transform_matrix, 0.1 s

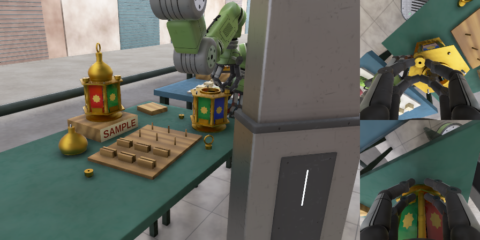R 392 -18 42, -13 35 -93, -93 -36 0, 17, tips 19 -17 147, 18 17 147, -18 17 147, -18 -17 147. L 335 18 162, 12 1 -99, -13 99 0, 16, tips 18 15 145, 18 -16 145, -18 -4 141, -18 5 141. Base. Camera -697 400 422, 92 -19 -34, -20 -98 0
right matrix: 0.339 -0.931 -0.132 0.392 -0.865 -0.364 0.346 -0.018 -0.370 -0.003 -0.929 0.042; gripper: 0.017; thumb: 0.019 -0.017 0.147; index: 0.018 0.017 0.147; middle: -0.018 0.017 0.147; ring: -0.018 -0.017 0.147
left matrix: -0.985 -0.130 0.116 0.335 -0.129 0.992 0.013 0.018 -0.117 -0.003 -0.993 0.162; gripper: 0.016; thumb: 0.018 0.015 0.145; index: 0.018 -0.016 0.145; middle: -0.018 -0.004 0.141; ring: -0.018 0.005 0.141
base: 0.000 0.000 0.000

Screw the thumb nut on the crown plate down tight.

right matrix: 0.340 -0.931 -0.131 0.390 -0.868 -0.364 0.338 -0.019 -0.363 -0.001 -0.932 0.036; middle: -0.018 0.021 0.150; ring: -0.018 -0.016 0.147
left matrix: -0.971 0.209 0.113 0.335 0.207 0.978 -0.027 0.013 -0.116 -0.002 -0.993 0.162; gripper: 0.001; thumb: 0.018 -0.014 0.127; index: 0.018 0.026 0.116; middle: -0.018 0.025 0.119; ring: -0.018 -0.025 0.119
